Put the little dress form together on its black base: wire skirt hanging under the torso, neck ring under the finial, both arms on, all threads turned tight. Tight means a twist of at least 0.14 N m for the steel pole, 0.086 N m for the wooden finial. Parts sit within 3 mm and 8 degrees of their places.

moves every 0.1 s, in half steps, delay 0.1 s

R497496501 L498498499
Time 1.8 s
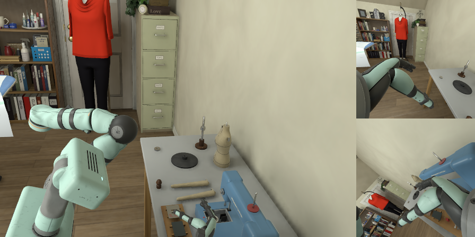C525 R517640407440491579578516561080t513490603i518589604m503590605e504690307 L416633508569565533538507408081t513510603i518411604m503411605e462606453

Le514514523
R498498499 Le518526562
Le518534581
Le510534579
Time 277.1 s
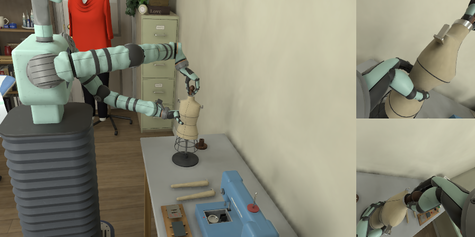C525 R521617576501600501581499441014t511525604i517554605m503551605e458566528 L519657577556517419418500443057t513495604i517425605m503425605e405642617

hold
Rt503509498i500495499m500499500
Rt501502500i500499500
R497496497499500504500t500499500i500501500m500501500
Rt500499500i500502500m500502500
Rt500499500i500503500m500503500
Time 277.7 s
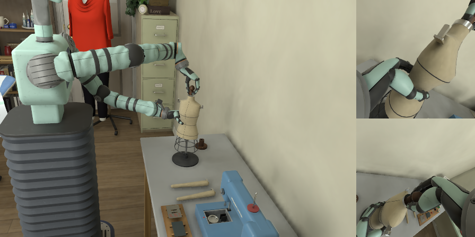C525 R521617576500600500581500441018t511523605i517554605m503552605e458567529 L519657577556517419418500443057t513495604i517426605m503426605e405642617

R494498498t501499500i500503500m500503500
Rt501497499m500503500
hold
hold
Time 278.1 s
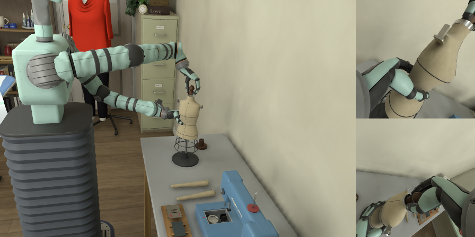C525 R521617576500600500581500441023t511521605i517558605m503555605e458567529 L519657577556517419418500443057t512495604i517426605m503426605e405642617

Rm500502500
Rt501500500m500502500
Ri500501500
R497496497500488500500m500501500
R497496497500450500500
R497496497500414500500
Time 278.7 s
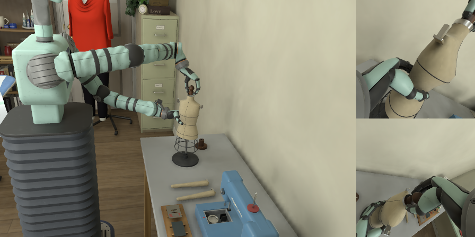C525 R521617576500600500583500444026t512520604i517558605m503558605e459566528 L519657578556517419418500443057t512495604i517426605m503426605e405642617

R495496496502398501500
R495496496502396501500
R497496497502396501500
R496496499502396501500
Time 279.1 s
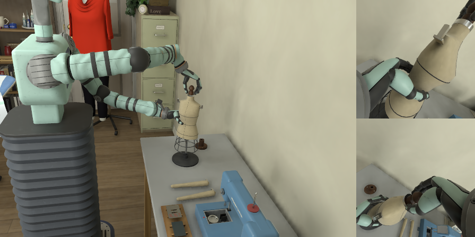C525 R521617576500600499599500511026t512520604i517559605m503558605e466565506 L519657577556517419418500443057t512495604i517426605m503426605e405642617

R496496499502396501500
R498496499500396500500
R501496498502398501500
R498498499502404501500
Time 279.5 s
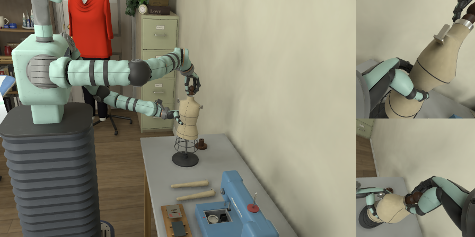C525 R521617576500600498563501578026t512520604i517559605m503558605e468574496 L519657577556517419418500443057t512495604i517426605m503426605e405642617

R496498501502420501500
R496496501500434500500
R498496499501440498500
R494498500501458498500
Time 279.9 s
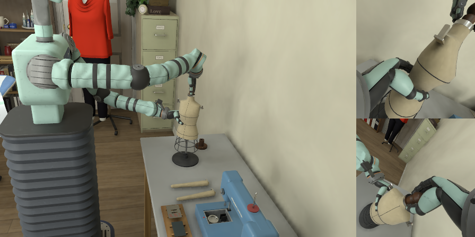C525 R521617576500600500506500600026t512520604i517559605m503558605e466579506 L519657577556517419418500443057t512495604i517426605m503426605e405642617

hold
hold
hold
Li500514500m501508499
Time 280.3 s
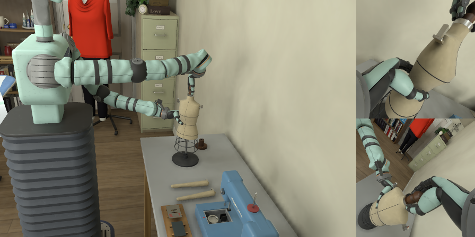C525 R521617577501600500487500599026t512520604i517559605m503558605e464577516 L519657578556517419418500443057t512495604i517426605m503426605e405642617

R495496496500500500500m500499500
R494496498t500504500i500496500m500496500
R494496500499498502500
Rt500504500i500496500m500495500
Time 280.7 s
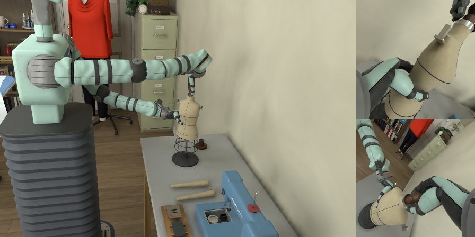C525 R521617576501600500487500599024t512520604i517558605m503557605e464577516 L519657577556517419418500443056t512495604i517426605m504426605e405642617

Rt500499500i500495500m500495500
Ri500497500m500495500
Ri500501500m500495500
R495496496501514498500m500495500
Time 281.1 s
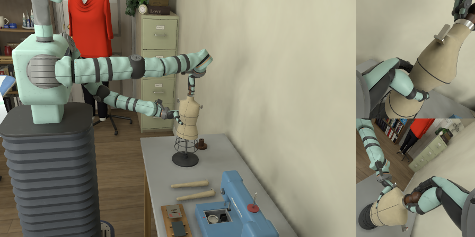C525 R521617577500600500486500599018t512521604i517553606m503551605e462575521 L519657577556517419418500443056t512495604i517426605m504426605e405642617

R495496496501532498500m500495500
R494498494500542500500m500495500
R495498496502546501500t501504499i500497499m501499499e513500441
R494498500502546501500t501510498i500493498m501499498
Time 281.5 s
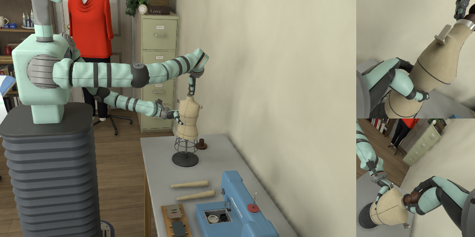C525 R521617576500600499510501599017t512521604i517555605m503545606e467579503 L519657577556517419418501443056t511495604i518427606m504426605e404642617

R494496500502544501500t502515496i500490497m501497497 Lt504482499i499512499m499507499
R496496501500544500500t502514496i500491497m500496498
R498496499500546500500t502512497i499490497
R498496499502534501500i499490497
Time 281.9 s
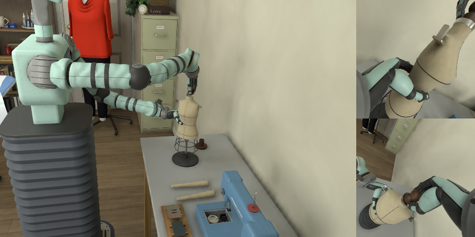C525 R521617576500600499540501592010t512526603i518553605m504544603e468577497 L519657577556517419418501443057t511495604i517427605m504426605e404642617

Rm500498500
Rt503512497i500489497
hold
hold
Rt501506499i499495499m500499500
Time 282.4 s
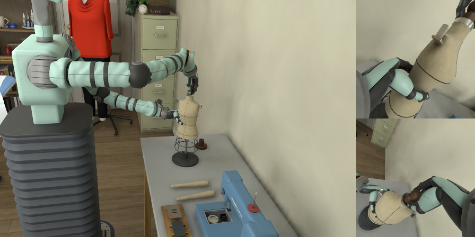C525 R521617576500600500553500585010t512525604i518553606m504543604e468575496 L519657578556517419418501443057t512495604i517426605m504426605e404642617

Rt499500500i499500500m500501500
Rt500499500i499501500m500502500
R496496499498502499500t500498500i500502500m500502500
Rt500498499i500502499m500503500
Rt500497500i500503500m500504500
Rt501495500i500504500m500511500 Lt505482499
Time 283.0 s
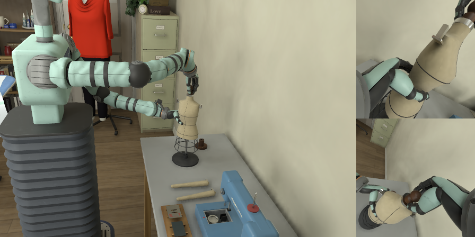C525 R521617576500600499554501584016t511522604i518556605m503546604e468574496 L519657578556517419418501443057t512495604i517426605m504426605e404642617

Ri500502500m500514500
Rm500514501
Rt501501501m500505501
Rm500500501
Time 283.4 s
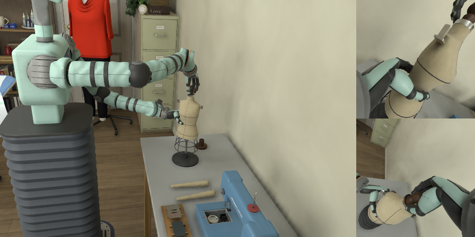C525 R521617576500600499553501585028t512519604i518558605m503561605e468574496 L519657577556517419418501443057t513495604i517426605m504426605e405642617

hold
R496498499500476500500
R496498499500438500500m500499500
R496498499501424498500
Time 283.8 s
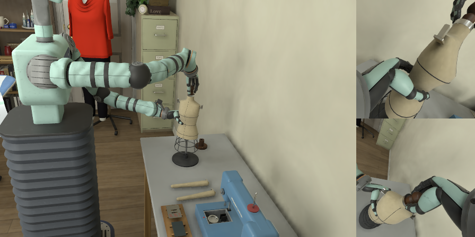C525 R521617576500600499534501594025t513520605i518558605m503559605e468577499 L519657577556517419418501443057t513495604i517426605m504426605e405642617

R496498501501432498500
R497496501500440500500
R494496500500454500500
R489498501501478498500
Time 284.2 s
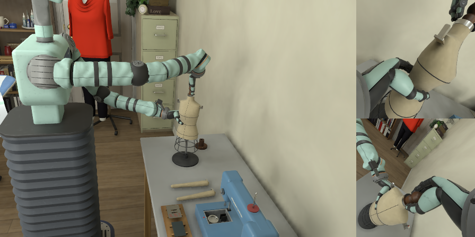C525 R521617577500600501489499599025t513520605i518558605m503559605e464577516 L519657577556517419418501443057t513495604i517426605m504426605e404642617

R492496498499494497500
R494496494
hold
hold
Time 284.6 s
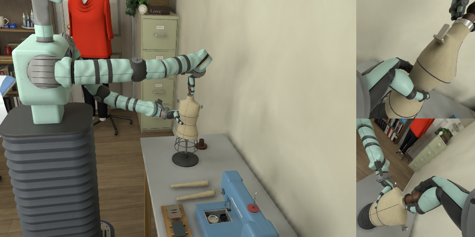C525 R521617577501600500486500599025t513520605i518558605m503559605e464577517 L519657577556517419418501443057t513495604i517426605m503426605e405642617

hold
hold
Rt500503500i500498500m500498500 Lt503482499
R490496497499500502500t500506500i500496500m500495500
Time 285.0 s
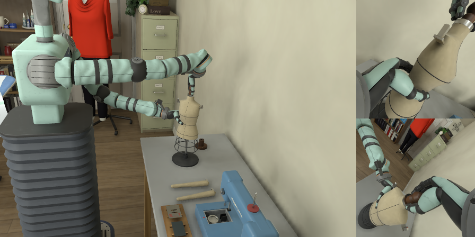C525 R521617577501600500487500599024t513521605i518558605m503558605e464577517 L519657577556517419418501443057t513495604i517426605m503426605e405642617

Ri500496500m500495500
Ri500496500m500495500
Rt500500499i500501500m500495500
R495496496500504500500m500495500
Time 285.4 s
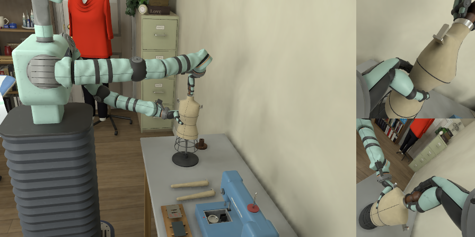C525 R521617577500600500487500599017t513524605i518555606m503552606e464576518 L519657578556517419418501443057t513495604i517426605m503426605e404642617

R495496496500520500500t500504499i500498499m500500499
R495496496500536500500t501510498i500494499m500499499
R493498496501544498500t501515496i500491498m500498498
R495498496503546499500t502517495i499489497m500495498e510498442
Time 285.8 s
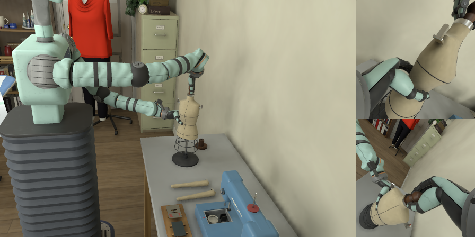C525 R521617577500600499505501600015t512525604i518555605m503552605e466579509 L519657578556517419418501443057t513495604i517426605m503426605e404642617

R494496498502546501500
R496496501502546501500
R497496501502546501500t504515495
R496496499500542500500
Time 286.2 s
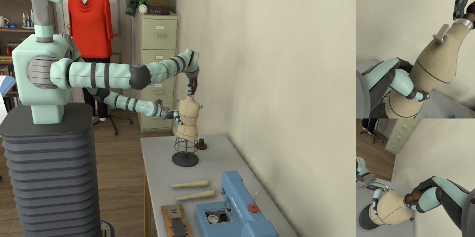C525 R521617577500600500544500590014t511526604i518554605m503552605e468576497 L519657578556517419418501443057t513495604i517426605m503426605e405642617

R496496499500526500500
Rt503510497i500492498m501498499
hold
hold
Rt502505499i499496499m500499500
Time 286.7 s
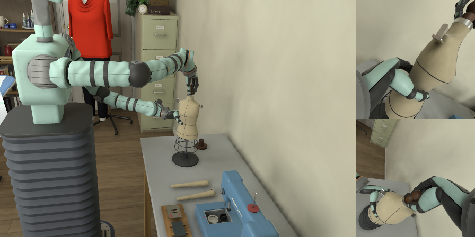C525 R521617577500600500554500584014t512526604i518555606m504551605e468574496 L519657578556517419418501443057t512495604i517426605m503426605e405642617

Rt499500500i499500500m499500500
Rt500499500i500501500m499501500
Rt500499500i500502500m500502500
Rt500498500i500502500m500502500
Rt501498500i500503500m500503500
Rt501496500m500503500 Lt502483499i501513500
Rt500498500m500503500
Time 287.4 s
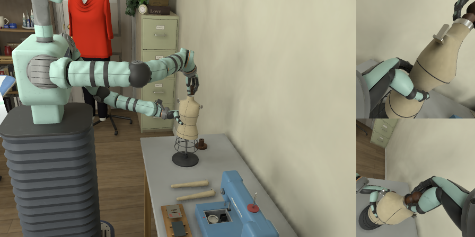C525 R521617577500600500554500584021t511523604i518558606m503554605e468574496 L519657577556517419418501443057t512495604i517426605m503426605e405642617

hold
hold
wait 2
R496496499500480500500
R497496497498442499500
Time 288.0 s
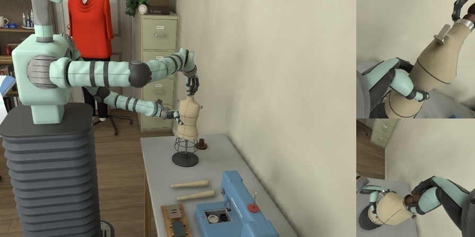C525 R521617576500600500552500586024t511521605i518559606m503556605e468575496 L519657577556517419418500443057t512495604i518426606m504426605e405642617

R499498497501426498500
R498500499501438498500t501500500m500502500
R497500501500450500500i500499500
R497496501500454500500t501499500
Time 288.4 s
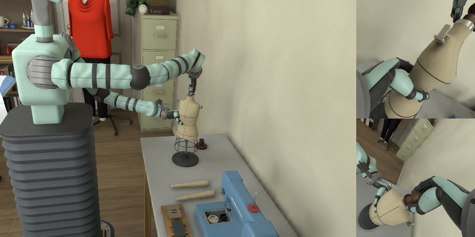C525 R521617576500600500512500599024t511521604i518559606m503557605e467579504 L519657577556517419418500443057t512495604i518426606m504426605e405642617

R494496500498464499500
R490498499
R490498497499496497500 Lt504482499i499513499
hold
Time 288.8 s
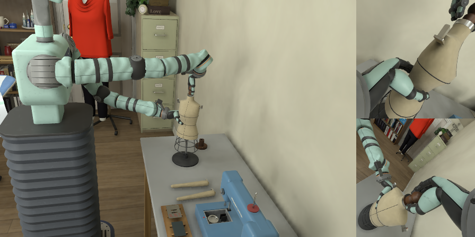C525 R521617577499600500486500599025t512520604i518558606m503558605e463576519 L519657578556517419418500443057t512495604i518426606m504426605e405642617

hold
Rt501500500
hold
Rt500503500i500496500m500498500
